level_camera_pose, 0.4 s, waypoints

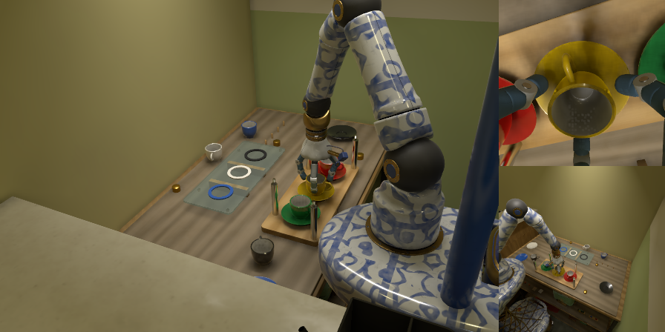R 145 754 1098, 0 100 0, -96 0 -28, 70, tips 0 -43 146, 37 21 146, -38 21 146. Base. Camera 839, -4 53 85, 100 7 0
R536688525500600500404500472070t500500500i500500500m500500500 B500500500

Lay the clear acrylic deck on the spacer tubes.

R536686525500600500404500472073t500499500i501501501m499501500
